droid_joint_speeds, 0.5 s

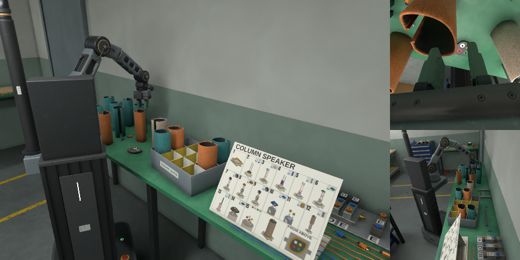R joints 55 29 100 0 52 -20, 327 -382 242, 0 0 -100, -58 -82 0, 34. Torso joints 572. Base. Camera -1291 -114 707, 87 -33 -36, -35 -94 2

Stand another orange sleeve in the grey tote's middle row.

[-0.01, 0.24, -0.01, 0.00, -0.22, 0.03, 1.00, 0.000, 0.000, 0.000, 0.000]
